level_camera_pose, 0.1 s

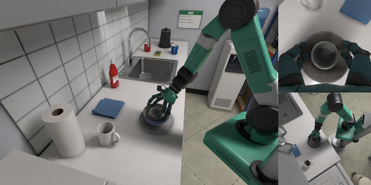R 84 527 579, -59 79 -17, -28 0 96, 98, tips 18 -57 147, 18 57 147, -18 57 147, -18 -57 147. Camera 1520, 0 57 82, 100 0 0
R521632395441579483472500596098t500500500i500500500m500500500r500500500

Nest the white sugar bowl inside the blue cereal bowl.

R521630395441579483472500596098m500499500
